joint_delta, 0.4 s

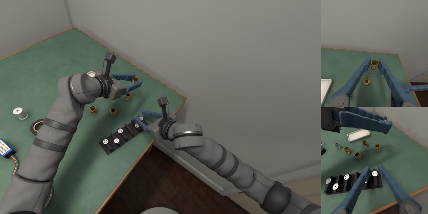R joints 35 -3 -62 92 29 -75 -131, 531 237 42, 57 54 -62, 69 -73 0, 24. L joints 19 40 -8 100 -127 64 -46, 648 280 116, 69 -55 -47, -62 -79 0, 23. Camera 199 246 601, 57 -12 -81, 4 -98 17

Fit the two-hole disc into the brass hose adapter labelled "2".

R499501499499498503500491 L500500500500500500500492
